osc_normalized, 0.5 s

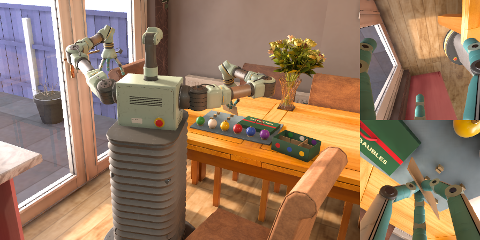R 483 -359 902, 21 -17 -96, 17 97 -14, 0, tips 0 -7 146, 9 5 145, -7 3 146. L 521 392 1043, 0 0 -100, 0 -100 0, 142, tips 0 82 147, 71 -41 147, -71 -41 147. Base. Camera -1516 -424 1619, 91 17 -38, 19 -98 1

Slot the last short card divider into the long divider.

[0.000, 0.005, 0.187, 0.200, 0.241, -0.002, 1.00, 0.000, 0.000, 0.000, 0.000, 0.000, 0.000, 0.000, 0.000, 0.000, 0.000, 0.000, 0.000, 0.000, 0.000, 0.000, -1.00, 0.000, 0.000, 0.000, 0.000, 0.000, 0.000, 0.000, 0.000, 0.000, 0.000, 0.000, 0.000]
